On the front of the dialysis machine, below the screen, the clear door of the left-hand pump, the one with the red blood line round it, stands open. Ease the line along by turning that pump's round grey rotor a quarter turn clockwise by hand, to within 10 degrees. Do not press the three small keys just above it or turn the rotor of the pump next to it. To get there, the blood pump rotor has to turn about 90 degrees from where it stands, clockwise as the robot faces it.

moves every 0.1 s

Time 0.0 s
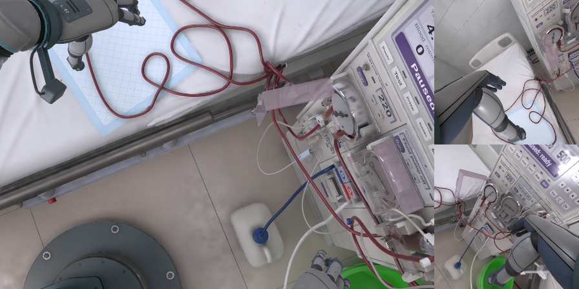C582 R531686225500600501577499564093t515490622i521603619m504605623r487605619l472601598e494608129 L460671316501600500423501436093t515510622i521397619m504395623r487394619l472398598e431589225

Lt500499500i500501500m500501500r500501500l500501500
Lt502491500i500511503m500513501r499501500l500510505
Lm500519501r499513503l496509505
Lt501493500m499515502r497519504l495512505
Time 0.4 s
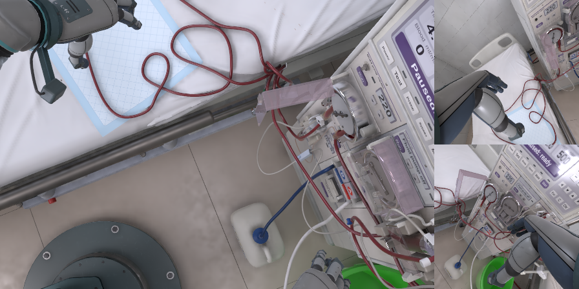C582 R531686225500600501577499564093t515490622i521603619m504605623r487605619l472601598e494608129 L460671316501600500423501436079t517502622i521406622m504409624r486402621l470407603e431589225

Lm499518499r497519503l497516505
Lm500518497r499519501l498516504
Lm501518497r501519500l500516502
Lm501517495r502518498l503515501
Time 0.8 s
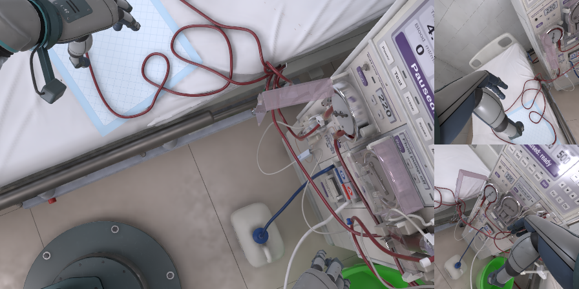C582 R531686225500600501577499564093t515490622i521603619m504605623r487605619l472601598e494608129 L460671316501600500423501436066t517500622i521408622m504430622r485427623l467426607e431589225

Lm501517494r502518497l505514500
Lm501516493r502518495l505514498
Lm501515491r502517494l505514497
Lm500514490r503516493l505514496
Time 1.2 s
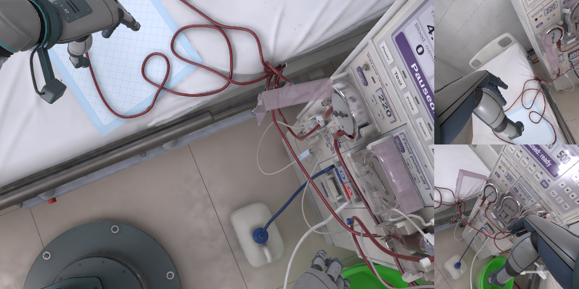C582 R531686225500600501577499564093t515490622i521603619m504605623r487605619l472601598e494608129 L460671316501600500423501436056t517500622i521408622m505451612r488449617l474444605e431589225

Lm500513489r503516492l505513495
Lm500512489r502515490l505512494
L506501497499499498500m500511488r502514489l505512493
L515504493497497494500m500510487r502511490l505511492
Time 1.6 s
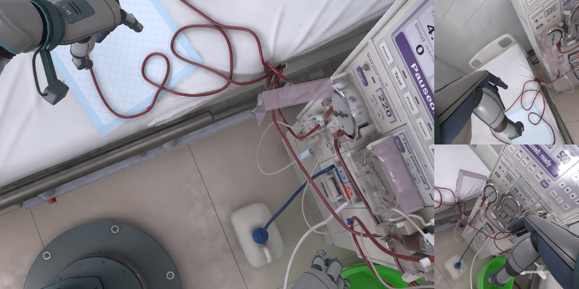C582 R531686225500600501577499564093t515490622i521603619m504605623r487605619l472601598e494608129 L462672315503600499424502435049t516501622i521408622m505466598r491468605l479460598e431589225

L525507488496495490500m500509487r501508491l504508493
L534509483495494486500m500506489r501505493l503505495
L539510479494493484500m500503491r500503494l503503495e497499498
L540511477493493484500m500500493r500502495l503502496e490495503
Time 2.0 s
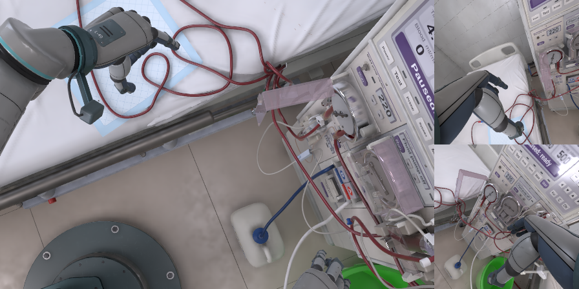C582 R531686225500600501577499564093t515490622i521603619m504605623r487605619l472601598e494608129 L477676307524597492432511428045t516500622i521408622m505473584r492474596l481468591e431589223

L541511475493493483500m500499494r500502495l503502496e494497502
L540511474493493483500m500499495r500501495l503502496e499499502
L541512473493493483500m500499494r500501495l503502496e501500505
L541511473493493483500m500499494r500501495l503501496e505502506
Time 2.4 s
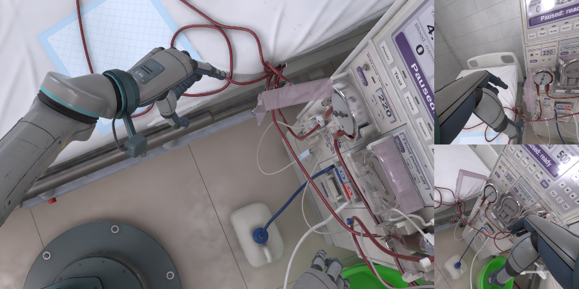C582 R531686225500600501577499564093t515490622i521603619m504605623r487605619l472601598e494608129 L496680295548587485443518420045t516500622i521408622m505472577r492476590l481470587e430589225

L540512474493493483500r500501495l503501496e513505504
L539513475494492484500r500500495l503501496e519509503
L540514475493492483500r500500495l503501496e521511505
L539514477493493483500r500500495l502500496e523513509
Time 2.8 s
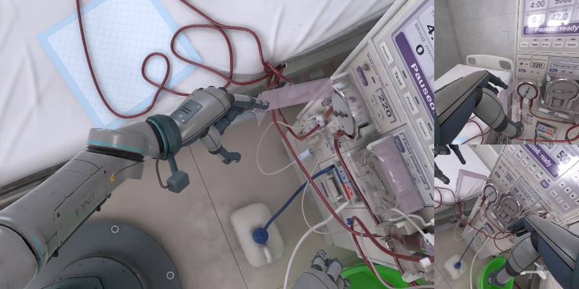C582 R531686225500600501577499564093t515490622i521603619m504605623r487605619l472601598e494608129 L514686283569571484457521412046t516500622i521408622m505472574r492476584l482472583e437592227

L537515480493493483500r500500495l502500496e523514516
L536515482493492483500r500500495l502500496e524516523
L535517486493492483500r499499495l503500495e525520528
L533517490493493484500r499499495l502500495e527526526
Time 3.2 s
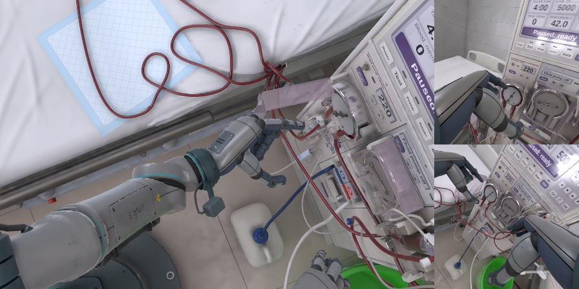C582 R531686225500600501577499564093t515490622i521603619m504605623r487605619l472601598e494608129 L530692276585550486473520406046t516500622i521408622m505472574r492476577l482472577e448599236

L531519496493493484500r499499495l502500495e530532517
L530520501493492484500r500499495l502500495e532537511
L526520507494493485500r500499495l502500495
L521519512495494486500r500498495l502500495
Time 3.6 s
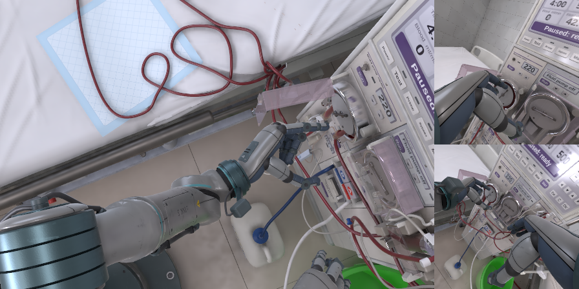C582 R531686225500600501577499564093t515490622i521603619m504605623r487605619l472601598e494608129 L543700278596528492487515402046t516500622i521408622m505472574r492475571l482472572e460614242

L515517514495495489500r499499497l502499495
L510513513496497492500l502499495
L506508511498498494500l501499495
L504505508499498496500
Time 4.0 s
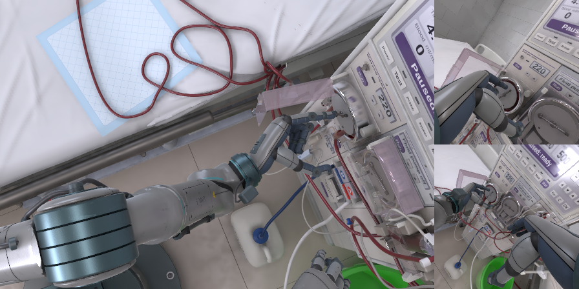C582 R531686225500600501577499564093t515490622i521603619m504605623r487605619l472601598e494608129 L547704283599516495493512401046t516500622i521408622m505472574r492474567l481472567e466625246

L502502504
hold
L500500500
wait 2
L501500501
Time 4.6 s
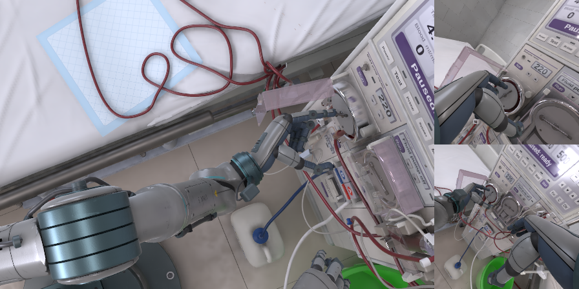C582 R531686225500600501577499564093t515490622i521603619m504605623r487605619l472601598e494608129 L547705284599515496494511401046t516500622i521408622m505472574r492474568l481471565e466627246

L503501501
L505502502
L505502502
L505501502
